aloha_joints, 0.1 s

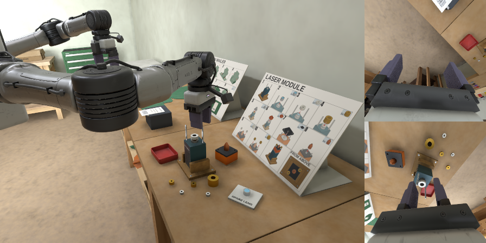R joints 80 87 -81 99 89 -89 -81, 416 -571 198, 0 0 -100, -100 -5 0, 37. L joints 102 6 -84 94 103 -96 89, 441 -81 330, 0 0 -100, 0 -100 0, 94. Torso joints 361. Base. Camera -128 -963 495, 69 60 -40, 63 -77 -6
[1.783, 0.103, -1.466, 1.638, 1.791, -1.681, 1.558, 1.00, 1.394, 1.520, -1.409, 1.727, 1.557, -1.554, -1.411, 0.39, 0.361, 0.000, 0.000, 0.000]

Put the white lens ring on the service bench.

[1.783, 0.103, -1.466, 1.639, 1.791, -1.680, 1.559, 1.00, 1.378, 1.473, -1.404, 1.763, 1.554, -1.549, -1.495, 0.39, 0.361, 0.000, 0.000, 0.000]
